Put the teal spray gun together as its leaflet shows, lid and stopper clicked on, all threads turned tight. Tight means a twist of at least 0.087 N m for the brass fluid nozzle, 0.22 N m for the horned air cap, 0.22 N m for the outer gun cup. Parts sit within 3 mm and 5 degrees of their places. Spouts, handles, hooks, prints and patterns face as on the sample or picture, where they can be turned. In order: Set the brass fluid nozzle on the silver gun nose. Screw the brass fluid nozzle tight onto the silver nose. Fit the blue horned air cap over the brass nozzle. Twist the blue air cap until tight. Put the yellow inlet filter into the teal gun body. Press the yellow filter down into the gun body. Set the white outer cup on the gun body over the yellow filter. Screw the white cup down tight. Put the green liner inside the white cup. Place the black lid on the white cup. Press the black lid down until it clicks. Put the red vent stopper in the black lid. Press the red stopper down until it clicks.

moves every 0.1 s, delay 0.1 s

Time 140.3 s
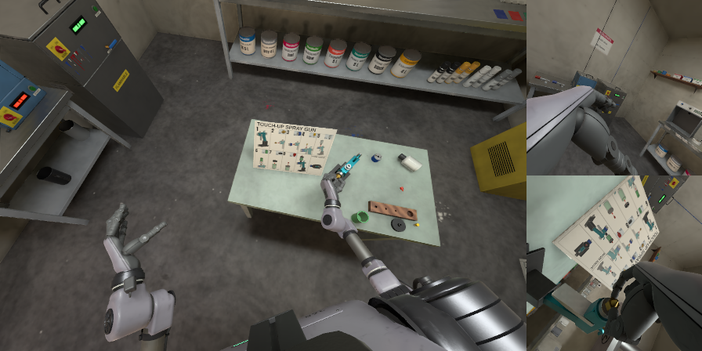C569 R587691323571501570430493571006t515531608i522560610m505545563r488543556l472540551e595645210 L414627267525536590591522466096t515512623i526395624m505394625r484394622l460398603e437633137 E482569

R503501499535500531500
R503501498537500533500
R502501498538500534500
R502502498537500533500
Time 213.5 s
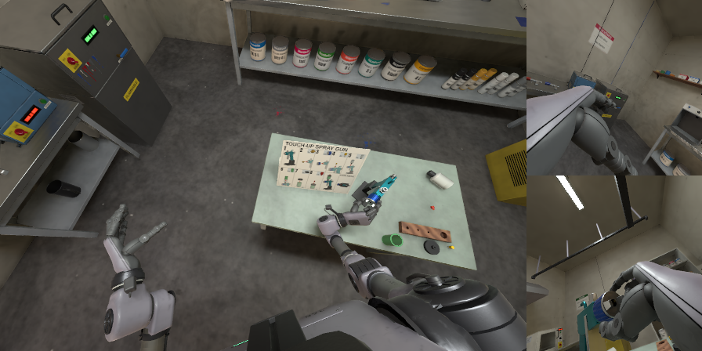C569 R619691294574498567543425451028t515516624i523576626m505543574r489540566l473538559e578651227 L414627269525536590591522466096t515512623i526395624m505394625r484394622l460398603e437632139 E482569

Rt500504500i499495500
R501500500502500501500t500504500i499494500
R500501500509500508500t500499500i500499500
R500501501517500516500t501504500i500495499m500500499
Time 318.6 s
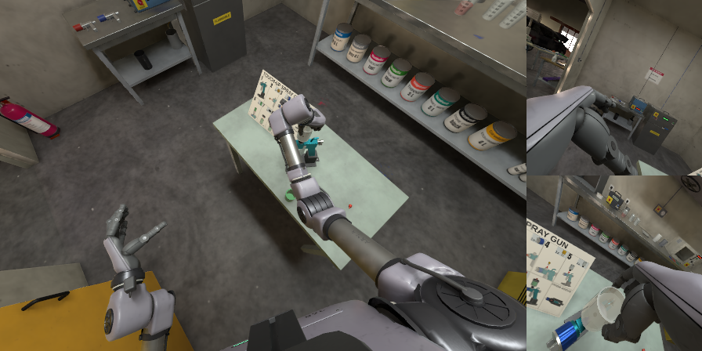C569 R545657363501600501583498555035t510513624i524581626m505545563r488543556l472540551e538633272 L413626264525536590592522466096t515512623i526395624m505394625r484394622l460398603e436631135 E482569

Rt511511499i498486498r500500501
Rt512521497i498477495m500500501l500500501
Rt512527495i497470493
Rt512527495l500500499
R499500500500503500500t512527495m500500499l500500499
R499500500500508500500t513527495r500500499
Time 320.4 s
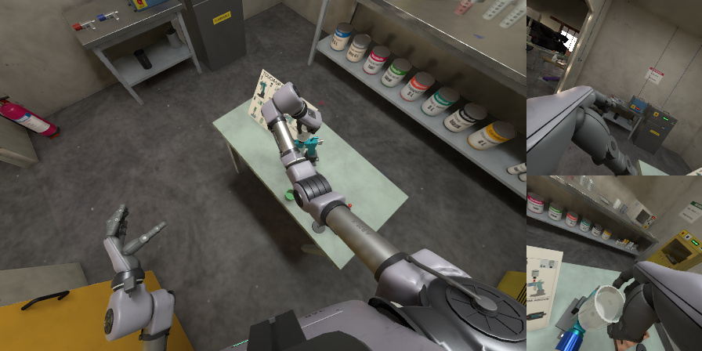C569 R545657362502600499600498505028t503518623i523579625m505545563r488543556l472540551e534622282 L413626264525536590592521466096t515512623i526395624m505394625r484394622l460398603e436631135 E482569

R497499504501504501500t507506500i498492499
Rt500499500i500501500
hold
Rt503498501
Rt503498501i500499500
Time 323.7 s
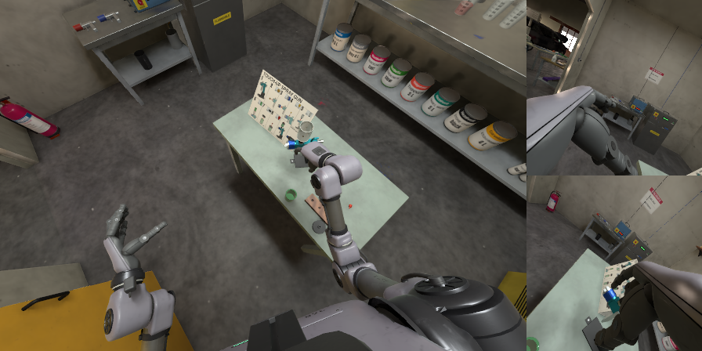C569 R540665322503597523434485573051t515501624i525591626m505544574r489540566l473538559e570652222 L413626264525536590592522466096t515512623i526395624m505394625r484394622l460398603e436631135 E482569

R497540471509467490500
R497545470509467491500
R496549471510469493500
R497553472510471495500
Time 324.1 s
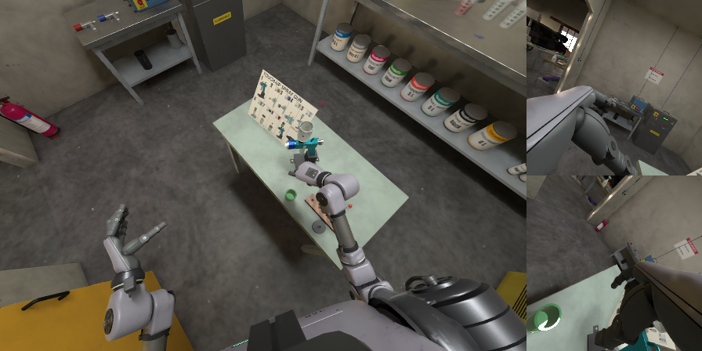C569 R538681311502593536408488537051t515501624i525591626m505544574r489540566l473538559e579649208 L413626264525536590592522466096t515512623i526395624m505394625r484394622l460398603e436631135 E482569

R497556474511475496500
R498556478512478497500
R498547486511484498500
R499533495510489499500
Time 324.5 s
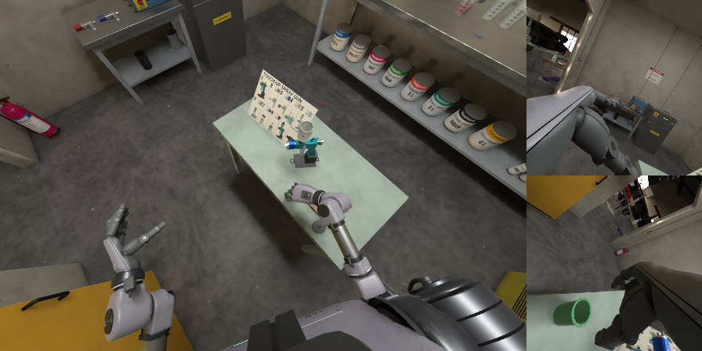C569 R536704301492586551400491500051t515501624i525591626m505544574r489540566l473538559e583647203 L413626264525536590592522466096t515512623i526395624m505394625r484394622l460398603e436631135 E482569

R499517500506494500500
R500506501
hold
hold
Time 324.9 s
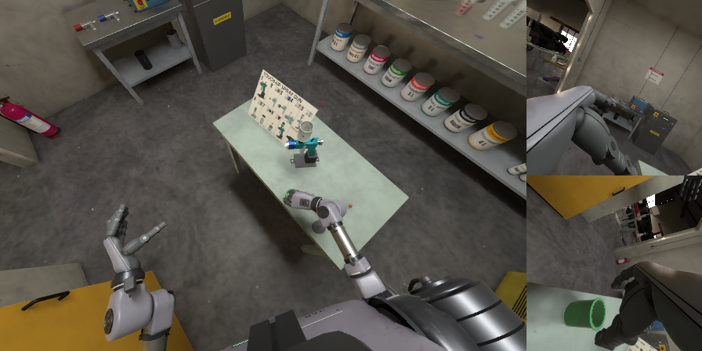C569 R536711301488582556401491492051t515501624i525591626m505544574r489540566l473538559e583647204 L413626264525536590592522466096t515512623i526395624m505394625r484394622l460398603e436631135 E482569

hold
hold
R499504503
R498509507
R498513509500500499500
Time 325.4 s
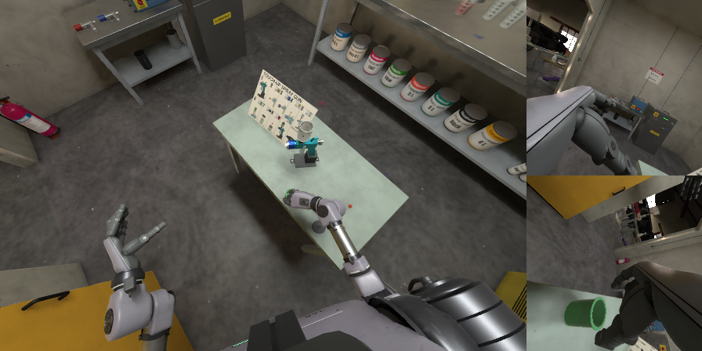C569 R536712302488582556401491492051t515501624i525591626m505544574r489540566l473538559e582648205 L413626264525536590592522466096t515512623i526395624m505394625r484394622l460398603e436631135 E482569

R498515510
R498514510
R499511508
R499508505
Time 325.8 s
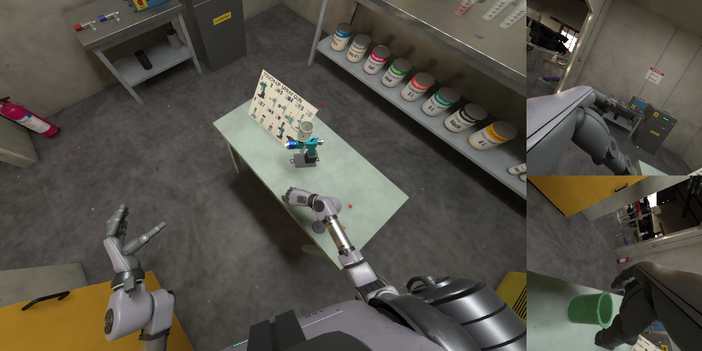C569 R535718307489582556401492492051t515501624i525591626m505544574r489540566l473538559e579649211 L413626264525536590592522466096t515512623i526395624m505394625r484394622l460398603e436631135 E482569

R499505503
hold
hold
hold
R500500500
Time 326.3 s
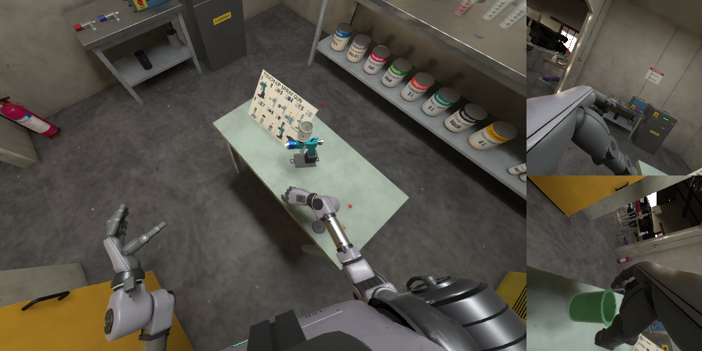C569 R535720307489582556401492492049t515502624i524590626m505544574r489540566l473538559e579650212 L413626264525536590592522466096t515512623i526395624m505394625r484394622l460398603e436631135 E482569

Rt500503500i500498500
Rt500506500i500495500
Rt500506500i500495500
Rt500506500i500495500
Rt500505500i500495500
Rt500505500i500495500
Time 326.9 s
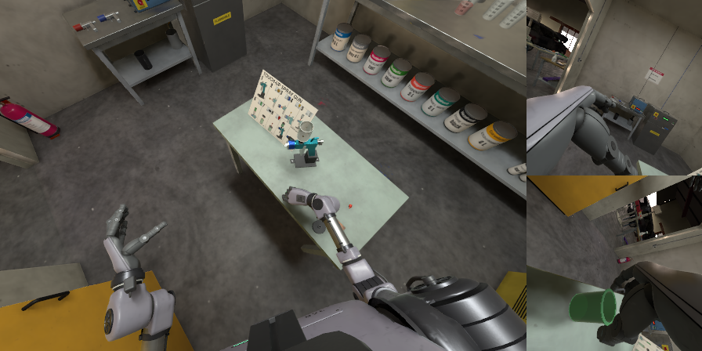C569 R535720307489582556401492492040t515509624i524584626m505544574r489540566l473538559e579650212 L413626264525536590592522466096t515512623i526395624m505394625r484394622l460398603e436631135 E482569

Ri500495500
Rt500503500i500495500
Rt500502500i500496500
Rt500505500i499495500m500500497r500500497l500500498
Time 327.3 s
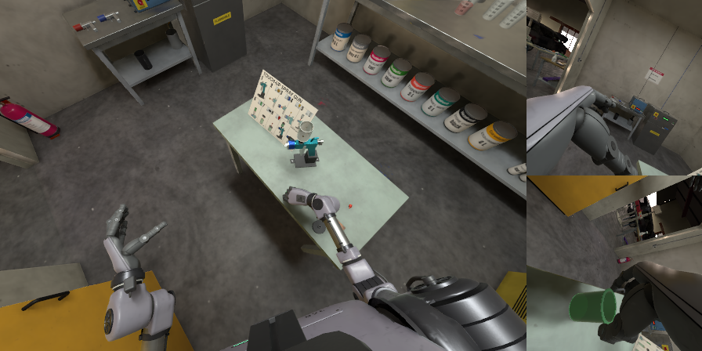C569 R535720307489582556401492492037t515510624i524581626m505544574r489540566l473538559e579650212 L413626264525536590592522466096t515512623i526395624m505394625r484394622l460398603e436631135 E482569

hold
Rt501506500i500495500m500500497r500500497l500500497
Rt501506500m500500497r500500497
R500499500m500500497l500500498
R500494500i500494499m500500497r500501498l500500498
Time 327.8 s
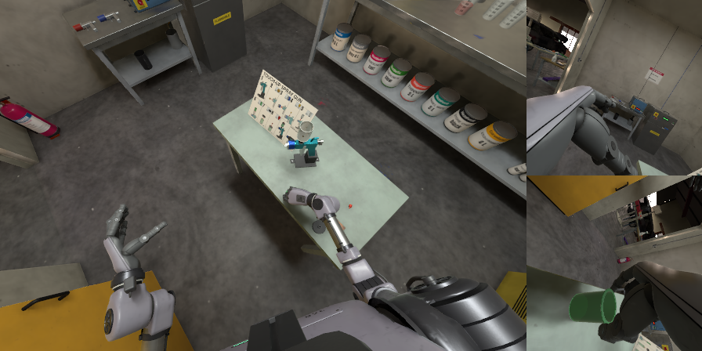C569 R535719307489582556401492492036t515511624i524581626m505544569r489540561l473538556e579650212 L413626264525536590592522466096t515512623i526395624m505394625r484394622l460398603e436631135 E482569

R500488500
R500481500
R501473502m500500499r500501499l500501499
R501462507
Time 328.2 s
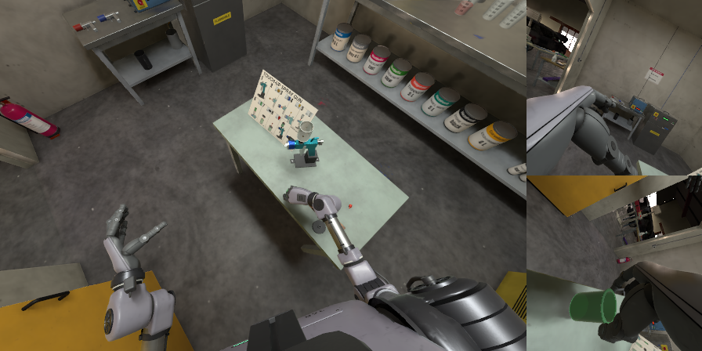C569 R535713307489582556401492492036t515511624i524580625m505544567r488541560l473538554e580649210 L413626264525536590592522466096t515512623i526395624m505394625r484394622l460398603e436631135 E482569

R502453512500501500500
R503446517
R503443520
R503441523500501500500
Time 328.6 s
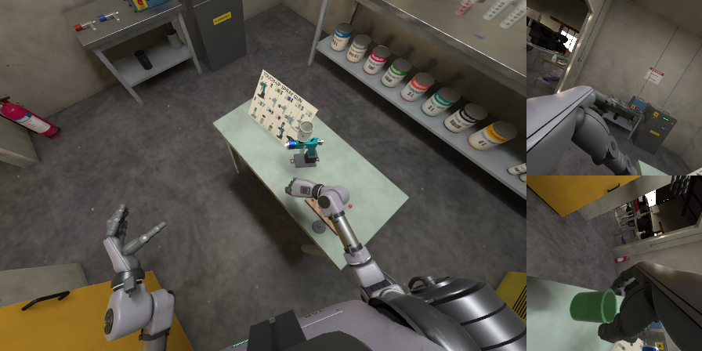C569 R536692313490582556401492493036t515511624i524580625m505544567r488542559l473539554e586648214 L413626264525536590592522466096t515512623i526395624m505394625r484394622l460398603e436631135 E482569

R504441524
R504443526500501501500
R504445527
R505443530500501500500
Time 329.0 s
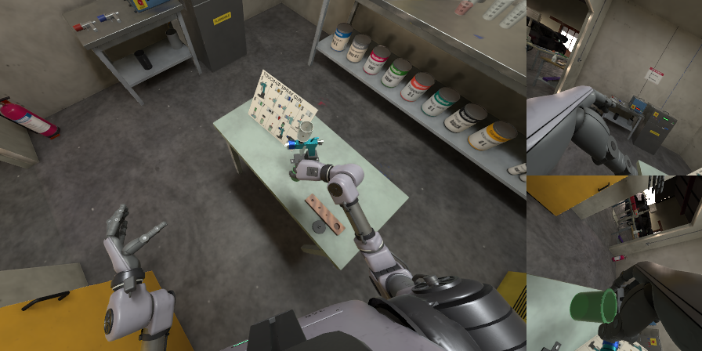C569 R537666324490582556401492495036t515511624i524580625m505544567r488542559l473539554e595645230 L413626264525536590592522466096t515512623i526395624m505394625r484394622l460398603e436631135 E482569

R505446531
R505448533500501500500
R506448536
R507452540500502500500
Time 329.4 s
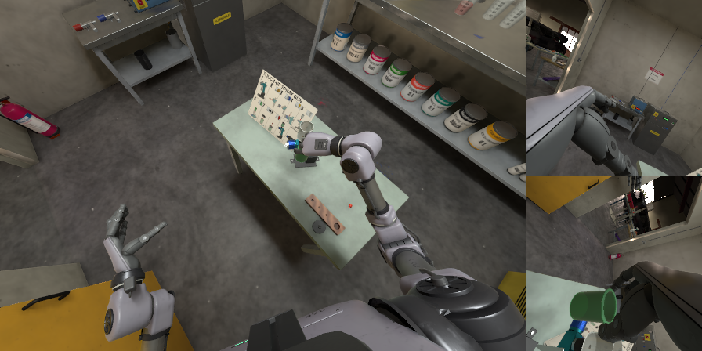C569 R540642338491582556400492496036t515511624i524580625m505544567r488542559l473539554e600637252 L413626264525536590592522466096t515512623i526395624m505394625r484394622l460398603e436631135 E482569

R507457542
R507468543501502500500
R507481542
R505501531500501500500
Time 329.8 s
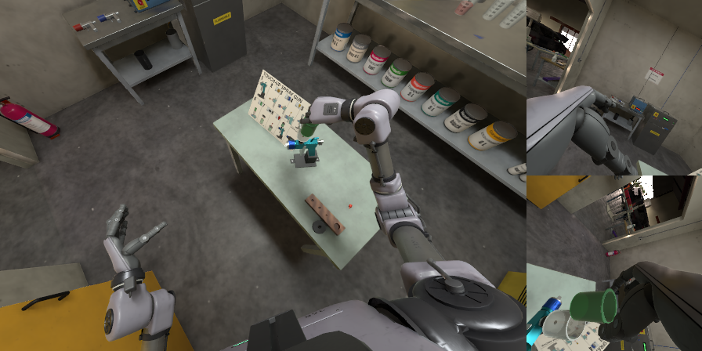C569 R543626356492582557400492498036t515511624i524580625m505544567r488542559l473539554e593630271 L413626264525536590592522466096t515512623i526395624m505394625r484394622l460398603e437631135 E482569

R503516519500501500500
R501519508
R500514502
R500508500
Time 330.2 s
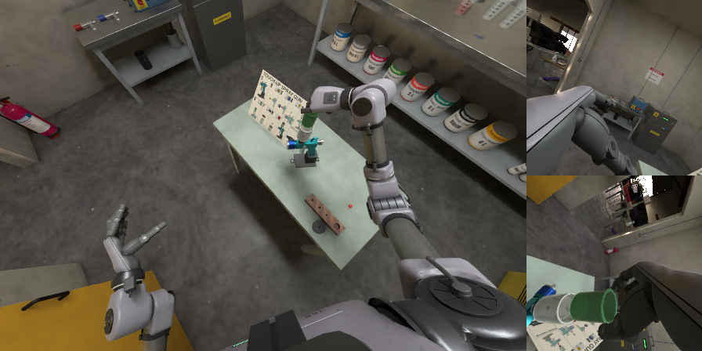C569 R544631364493582556400492499036t515511624i524580625m505544567r488542559l473539554e590631271 L413626264525536590592522466096t515512623i526395624m505394625r484394622l460398603e436631135 E482569

hold
hold
hold
R500502500500501499500
R501505500500501498500
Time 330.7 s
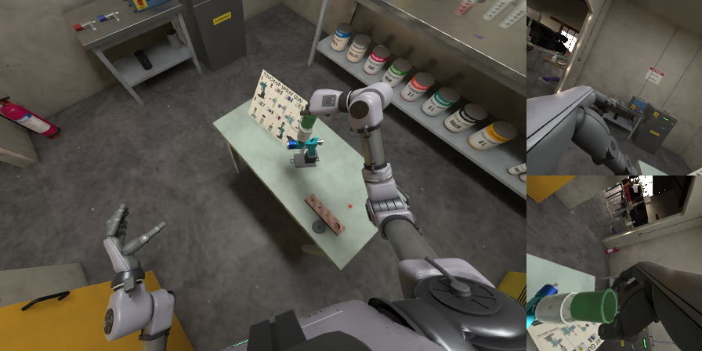C569 R544632364493582557400492500036t515511624i524580625m505544567r488542559l473539554e589631271 L413626264525536590592522466096t515512623i526395624m505394625r484394622l460398603e436631135 E482569

R501506499501500498500
R501506499
R500503500500500499500
hold
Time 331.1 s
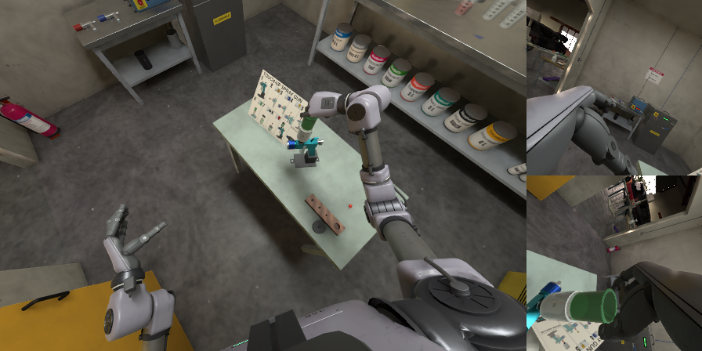C569 R545635364495582557400494500036t515511624i524580625m505544567r488542559l473539554e589632270 L413626264525536590592522466096t515512623i526395624m505394625r484394622l460398603e436631135 E482569

hold
hold
R500502499499500500500
R499503500
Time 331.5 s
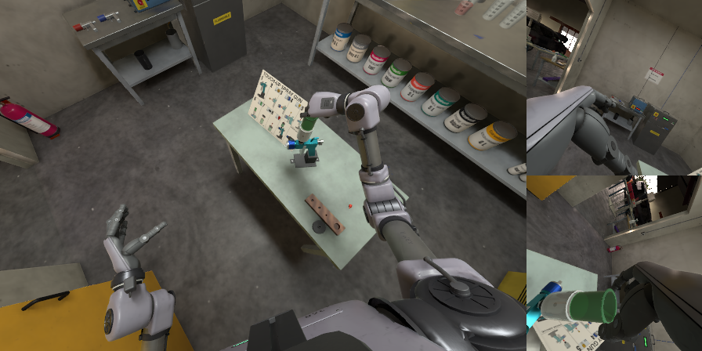C569 R545635364496582557400495500036t515511624i524580625m505544567r488542559l473539554e588632270 L413626264525536590592522466096t515512623i526395624m505394625r484394622l460398603e436631135 E482569

R499503500
R500503500
R500504500
R500505500
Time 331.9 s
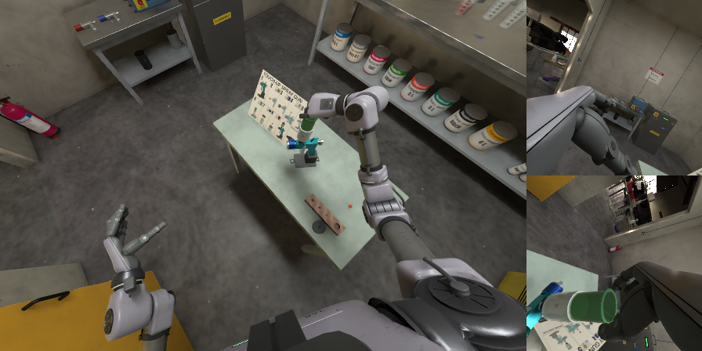C569 R544636364496582557400495500036t515511624i524580625m505544567r488542559l473539554e588633270 L413626264525536590592522466096t515512623i526395624m505394625r484394622l460398603e436631135 E482569

R500505500
Rt502507500
R500502500t502507499i500496500
Ri500495500
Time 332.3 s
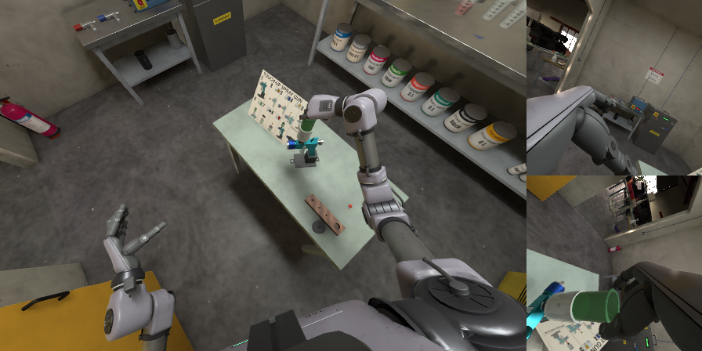C569 R544638364496582557400495500033t515513624i523578625m505544567r488542559l473539554e588633269 L413626264525536590592522466096t515512623i526395624m505394625r484394622l460398603e436631135 E482569

hold
Rt501505500i500493500
R500500499
R501499499501500500500
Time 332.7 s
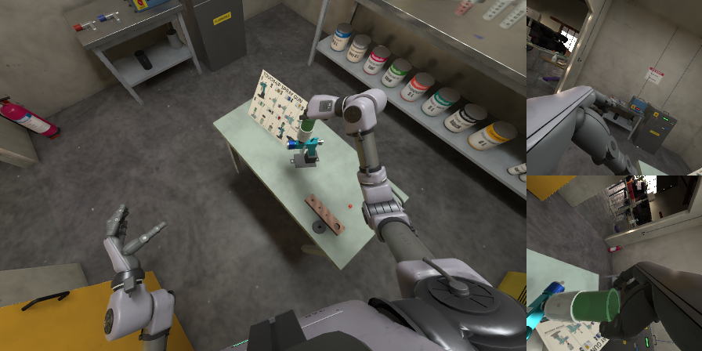C569 R544638364496582557400495500031t515514624i523578626m505544567r488542559l473539554e588633269 L413626264525536590592522466096t515512623i526395624m505394625r484394622l460398603e436631135 E482569

R501498498502500501500
R501497498503500502500
R501497499503500502500
R501498500
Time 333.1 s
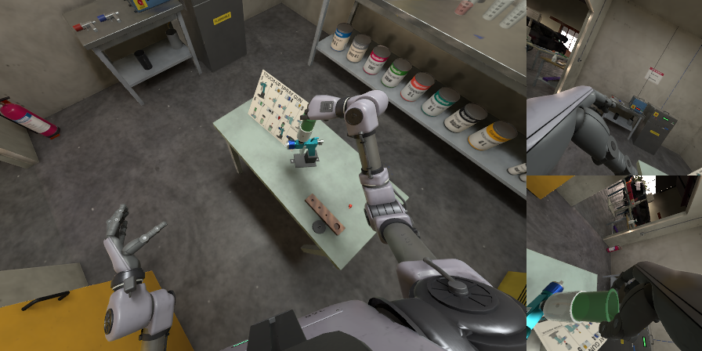C569 R545637363494580559400493500032t515514624i523578626m505544567r488542559l473539554e591633267 L413626264525536590592522466096t515512623i526395624m505394625r484394622l460398603e436631135 E482569

hold
hold
hold
R500499500501500500500
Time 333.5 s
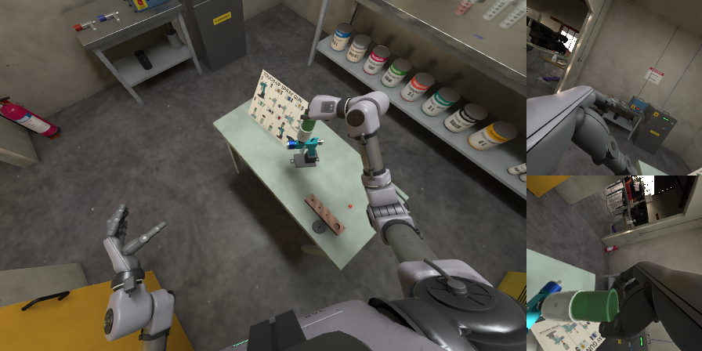C569 R545637363494580560400492500032t515514624i523578626m505544567r488542559l473539554e591633267 L413626264525536590592522466096t515512623i526395624m505394625r484394622l460398603e436631135 E482569

R500499500503500501500
R500500500504500501500
R500500499503500500500
hold
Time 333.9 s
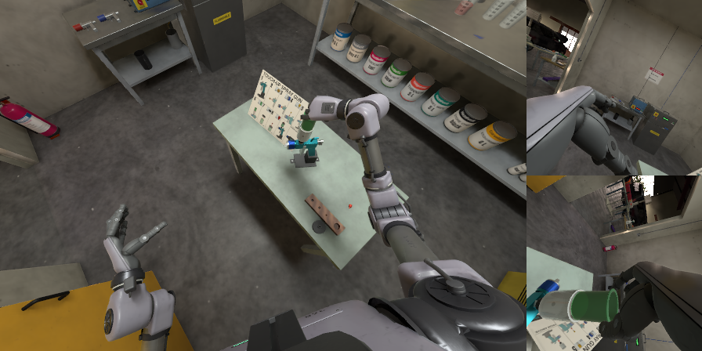C569 R545636363493577563400492499032t515514624i523578626m505544567r488542559l473539554e592634265 L413626264525536590592522466096t515512623i526395624m505394625r484394622l460398603e436631135 E482569

R500500500t500506499i500495499
hold
hold
R500501500
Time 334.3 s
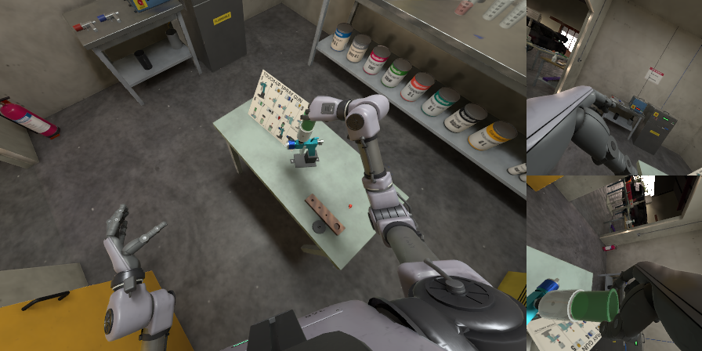C569 R545636363493577564400492500031t515514624i523578625m505544567r488542559l473539554e592634265 L413626264525536590592522466096t515512623i526395624m505394625r484394622l460398603e436631135 E482569

R500502500501500501500
R500503500
R500503500
R500503500
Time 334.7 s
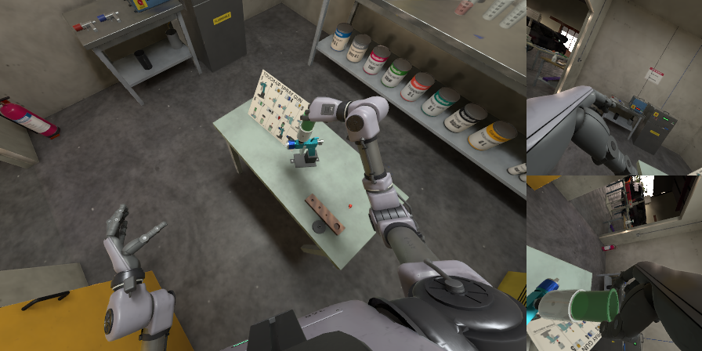C569 R545637363493576564400491499031t515514624i523578625m505544567r488542559l473539554e593634265 L413626264525536590592522466096t515512623i526395624m505394625r484394622l460398603e436631135 E482569

hold
hold
R500500501
hold
R499499501
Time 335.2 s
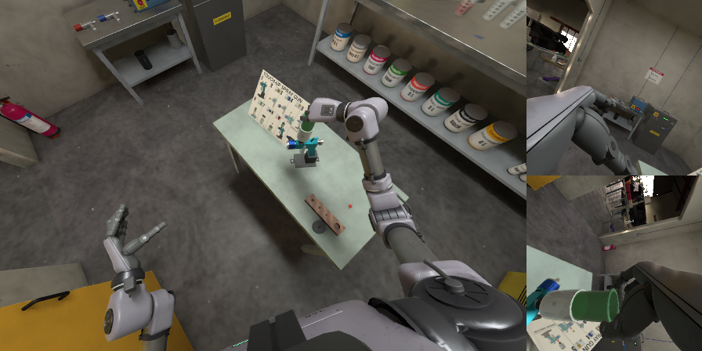C569 R545638363493576564400491499031t515515624i523578625m505544567r488542559l473539554e593634264 L413626264525536590592522466096t515512623i526395624m505394625r484394622l460398603e436631135 E482569

R499499500
R499500498
R501501498
hold
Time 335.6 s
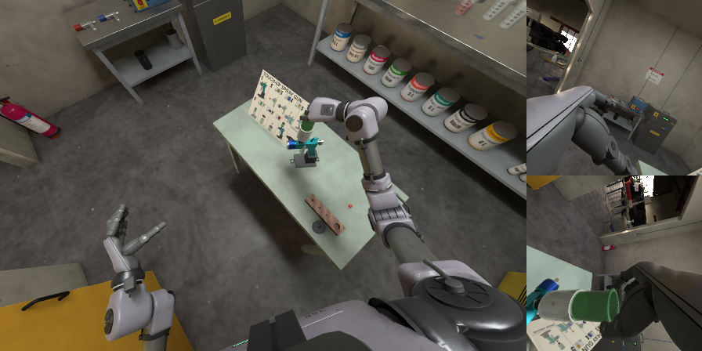C569 R544638363493576564400491499031t515515624i523578625m505544567r488542559l473539554e593634264 L413626264525536590592522466096t515512623i526395624m505394625r484394622l460398603e436631135 E482569

hold
R501500501
R500501501
R499502500
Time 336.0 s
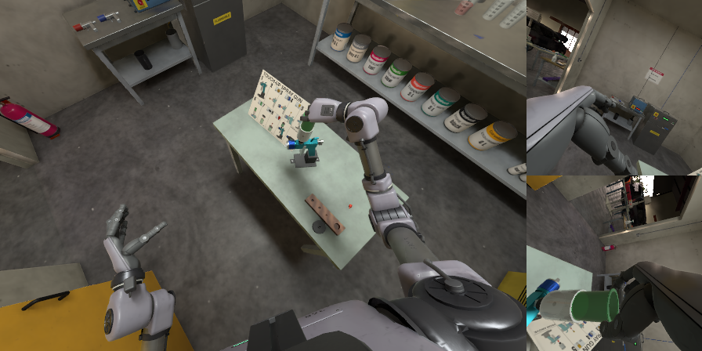C569 R545638363493576564400491499031t515515624i523578625m505544567r488542559l473539554e593634264 L413626264525536590592522466096t515512623i526395624m505394625r484394622l460398603e436631135 E482569

R499504500
R500504500
R500502500
hold
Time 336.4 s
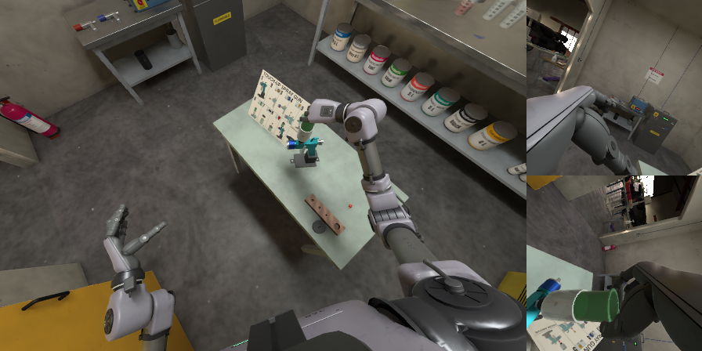C569 R545639363493576564400491499031t515515624i523578625m505544567r488542559l473539554e592635264 L413626264525536590592522466096t515512623i526395624m505394625r484394622l460398603e436631135 E482569

R500500500
hold
R500501500
R500505500
R501511500
R501517500500500501500
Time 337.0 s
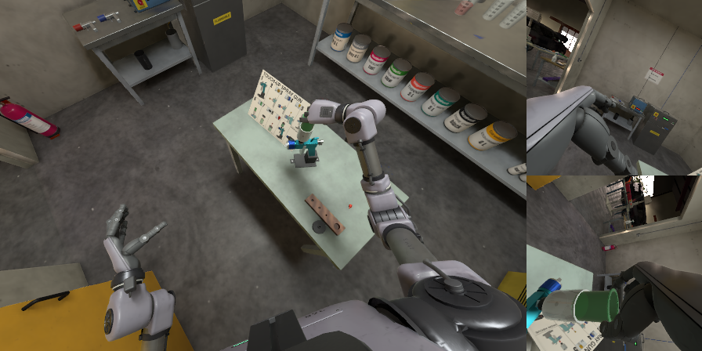C569 R545641363493576564400491499031t515515624i523578625m505544567r488542559l473539554e592635263 L413626264525536590592522466096t515512623i526395624m505394625r484394622l460398603e436631135 E482569

R500521500
R500521499500500501500
R500517499
R501512500
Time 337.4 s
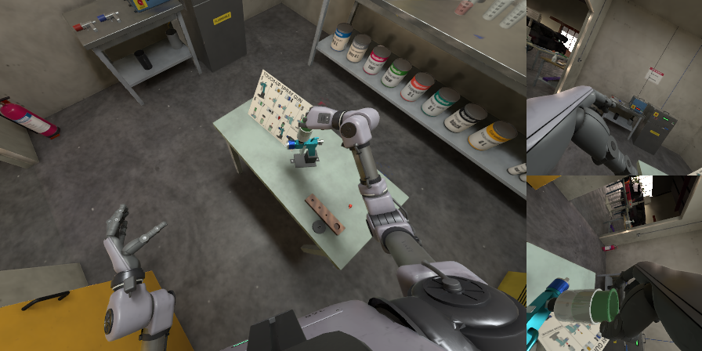C569 R545649363492576564401490499031t515515624i523578625m505544567r488542559l473539554e591637260 L413626264525536590592522466096t515512623i526395624m505394625r484394622l460398603e436631135 E482569

R500506500
hold
R500502500
hold
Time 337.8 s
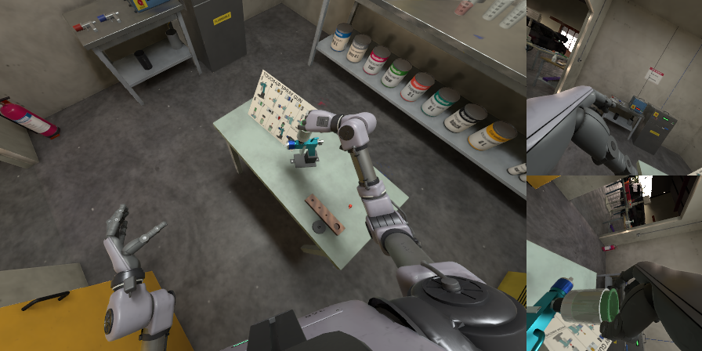C569 R545651363491576564401489499031t514515624i523578625m505544567r488542559l473539554e591638259 L413626264525536590592522466096t515512623i526395624m505394625r484394622l460398603e436631135 E482569

hold
R500500500t501503500i500496500
R500500500500500500500t500501500i500499500
R500500500t500499500i500501500
hold
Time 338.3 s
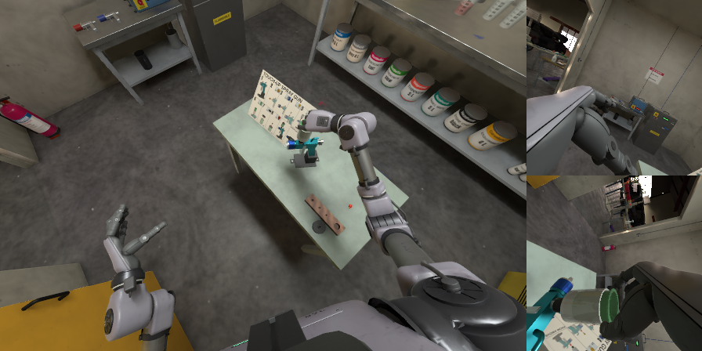C569 R545651363491576564401489499033t514513624i523579625m505544567r488542559l473539554e591638259 L413626264525536590592522466096t515512623i526395624m505394625r484394622l460398603e436631135 E482569

Rt500499500i500501500
Rt500499500i500501500
Rt500498500i500502500
Ri500503500
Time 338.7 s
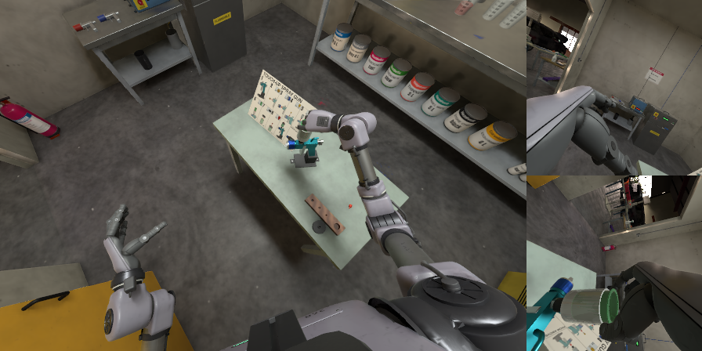C569 R545651363491576564401489499035t514511624i523580625m505544567r488542559l473539554e591638259 L413626264525536590592522466096t515512623i526395624m505394625r484394622l460398603e436631135 E482569

hold
hold
hold
Ri500499500
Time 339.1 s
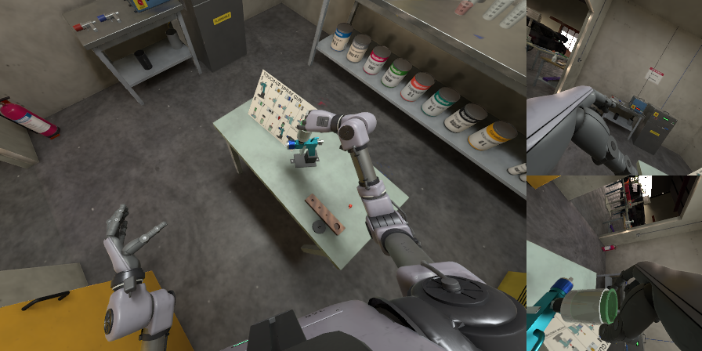C569 R545651363491576564401489499037t514511624i524582625m505544567r488542559l473539554e591638260 L413626264525536590592522466096t515512623i526395624m505394625r484394622l460398603e436631135 E482569

Rt500497500i500502500m500500501r500500501l500500501
R500501500t501494500i501506500m500500504r500499504l500499503
R500502500t501494500i501507500m500500505r500499505l500499504
R500502500m500500505r500499504l500499504
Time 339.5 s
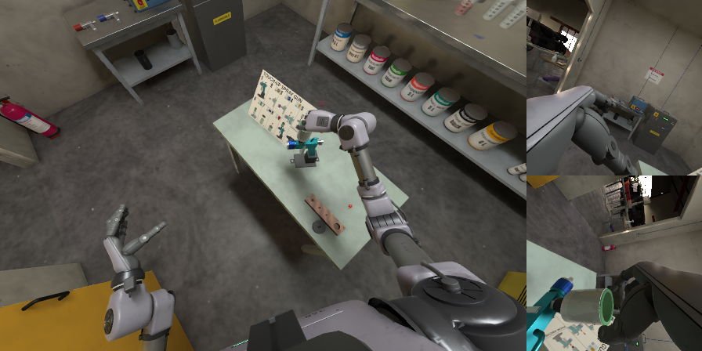C569 R545652363491576565401489499044t515506624i524587625m505544570r489541562l473538556e591638259 L413626264525536590592522466096t515512623i526395624m505394625r484394622l460398603e436631135 E482569

R500502500r500499503
R500502500m500500502r500499502
Rt500499501l500500501
R500501500m500500501
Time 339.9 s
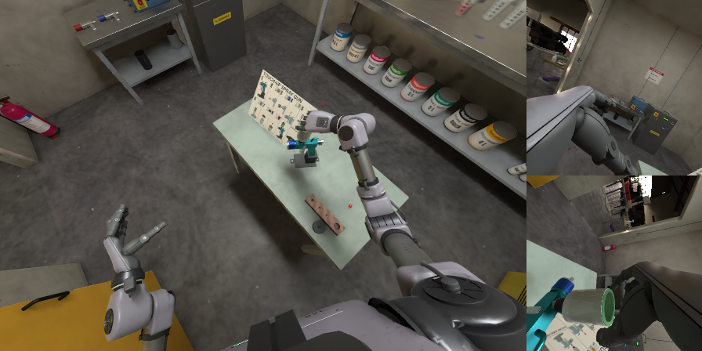C569 R545653363491576564401489499048t515503624i524589625m505544574r489540566l473538559e591638259 L413626264525536590592522466096t515512623i526395624m505394625r484394622l460398603e436631135 E482569

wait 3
Rt500499500i500502500
R500499500
R500494498
R501488496
R501483494
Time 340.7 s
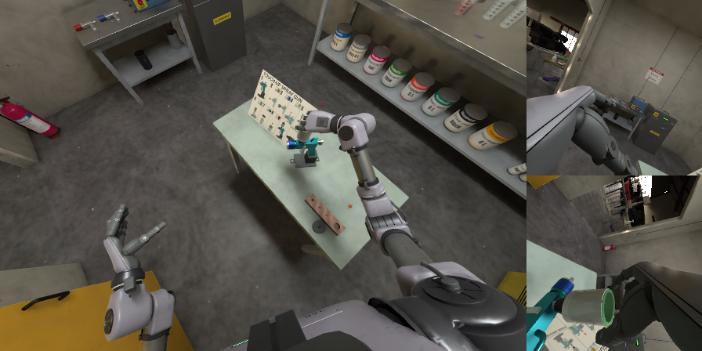C569 R545651363491576565401489499049t515503625i524590625m505544574r489540566l473538559e592637259 L413626264525536590592522466096t515512623i526395624m505394625r484394622l460398603e436631135 E482569

R501479490
R503484481500501501500
R506492471499501500500
R509506462499502500500
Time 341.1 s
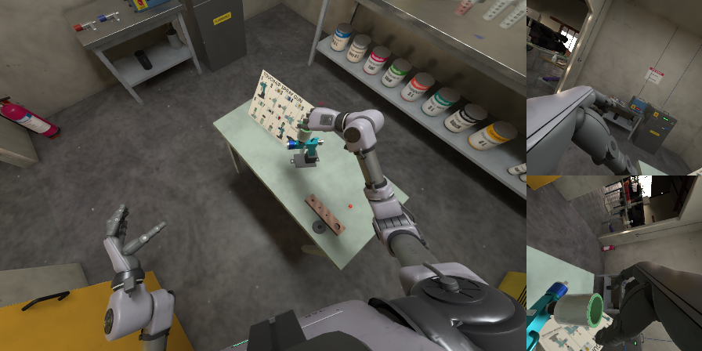C569 R547644354492576564401489501049t515503625i524590625m505544574r489540566l473538559e600636255 L413626264525536590592522466096t515512623i526395624m505394625r484394622l460398603e436631135 E482569

R510517456499502500500
R511527451498502500500
R512532450498502500500
R512535450499502500500
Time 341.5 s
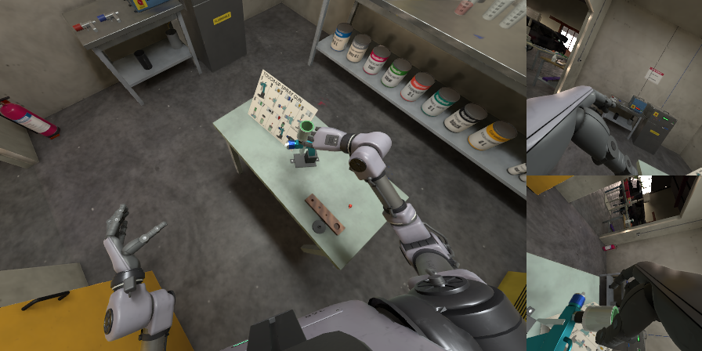C569 R551652336494577563401490504049t515503625i524591625m505544574r489540566l473538559e617630234 L413626264525536590591522466096t515512623i526395624m505394625r484394622l460398603e436631135 E482569

R512536451499502500500
R512538451
R512539451499501500500
R511540452499502500500
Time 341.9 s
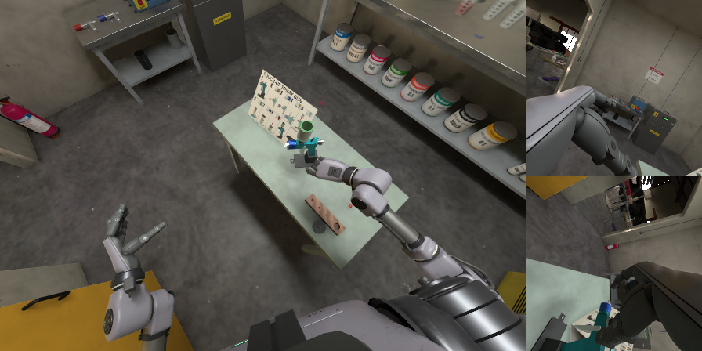C569 R556668314496578562401490507049t515503625i524591625m505544574r489540566l473538559e624624213 L413626264525536590591522466096t515512623i526395624m505394625r484394622l460398603e436631135 E482569

R511540454498502499500
R512542454498502499500
R512543454499502500500
R511543455499502500500
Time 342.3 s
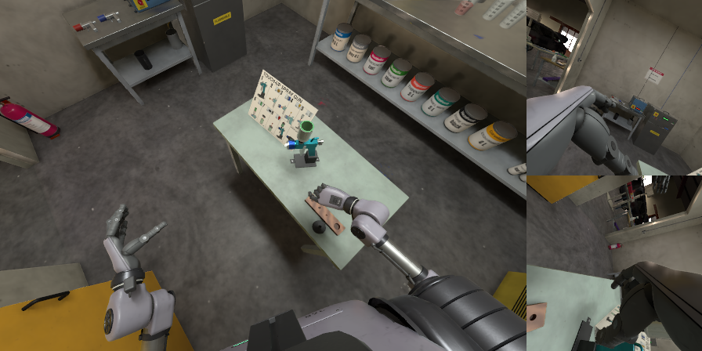C569 R562689291499579561401490510049t515503625i524591625m505544574r489540566l473538559e620622193 L413626264525536590592522466096t515512623i526395624m505394625r484394622l460398603e436631135 E482569

R511543456498502500500
R511543458498502500500
R512545459498502499500
R511547461
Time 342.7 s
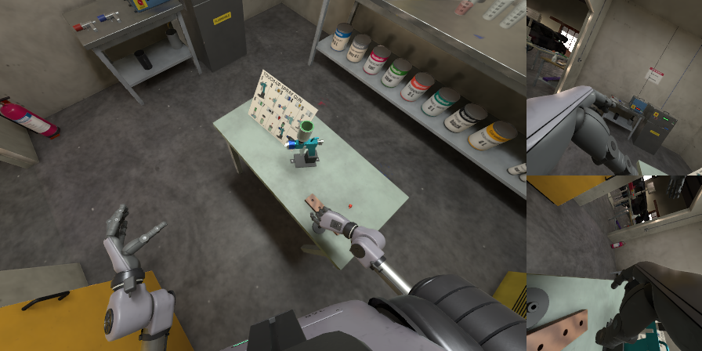C569 R566706274501580560401491514049t515503625i524591625m505544574r489540566l473538559e614621182 L413626264525536590592522466096t515512623i526395624m505394625r484394622l460398603e436631135 E482569

R510546466499501500500
R508537480499502500500
R505527491498501500500
R502515497
